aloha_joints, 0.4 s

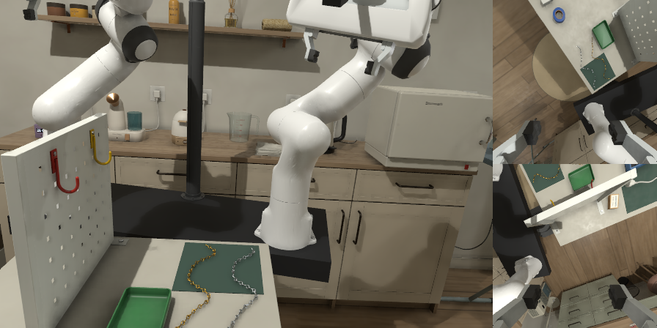R joints -64 -50 50 101 46 110 95, 461 -146 496, 5 11 -99, 98 -21 2, 80. L joints 63 -49 -47 115 -27 93 -182, 478 420 449, 8 -17 -98, -40 -91 13, 80. Camera 1044 372 451, -94 -14 -30, -16 98 6
[1.104, -0.863, -0.827, 2.007, -0.474, 1.629, -3.171, 1.00, -1.115, -0.865, 0.867, 1.758, 0.800, 1.914, 1.650, 1.00]

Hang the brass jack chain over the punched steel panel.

[1.098, -0.871, -0.819, 2.033, -0.474, 1.616, -3.160, 1.00, -1.115, -0.865, 0.867, 1.758, 0.800, 1.914, 1.650, 1.00]
